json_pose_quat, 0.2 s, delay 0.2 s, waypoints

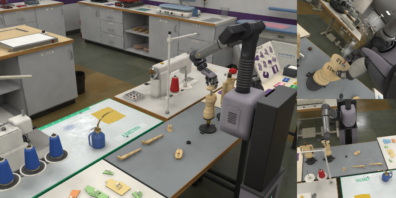R 371 -298 1063, -7 -15 -99, -100 4 6, 25, tips 13 12 104, 13 63 105, 5 38 52, -9 37 47. Base. Camera -482 1240 1795, 60 -68 -43, -75 -66 0
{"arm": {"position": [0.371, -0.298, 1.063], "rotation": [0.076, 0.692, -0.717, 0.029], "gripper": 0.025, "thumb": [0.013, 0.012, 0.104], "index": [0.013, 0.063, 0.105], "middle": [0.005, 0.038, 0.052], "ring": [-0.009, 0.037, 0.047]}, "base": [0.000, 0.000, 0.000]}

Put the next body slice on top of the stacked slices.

{"arm": {"position": [0.370, -0.296, 1.036], "rotation": [0.175, 0.682, -0.697, 0.131], "gripper": 0.010, "thumb": [0.012, 0.030, 0.101], "index": [0.015, 0.045, 0.101], "middle": [0.005, 0.038, 0.053]}, "base": [0.001, 0.001, 0.001]}
